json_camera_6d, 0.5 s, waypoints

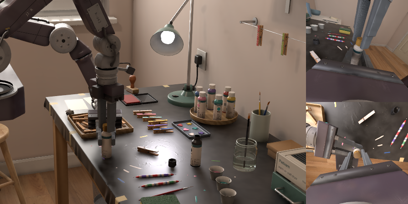R -144 75 1586, -3 94 33, 68 26 -68, 32. L -145 121 1599, 12 54 -83, -99 1 -14, 30. Camera 699, 3 -94 -33
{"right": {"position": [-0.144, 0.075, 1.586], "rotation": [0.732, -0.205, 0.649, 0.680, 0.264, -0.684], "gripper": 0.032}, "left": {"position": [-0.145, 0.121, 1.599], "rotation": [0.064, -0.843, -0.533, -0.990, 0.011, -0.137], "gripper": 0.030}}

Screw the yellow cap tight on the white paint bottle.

{"right": {"position": [-0.144, 0.075, 1.585], "rotation": [-0.320, -0.318, 0.892, 0.947, -0.073, 0.314], "gripper": 0.032}, "left": {"position": [-0.145, 0.121, 1.599], "rotation": [0.063, -0.843, -0.534, -0.990, 0.013, -0.137], "gripper": 0.026}}
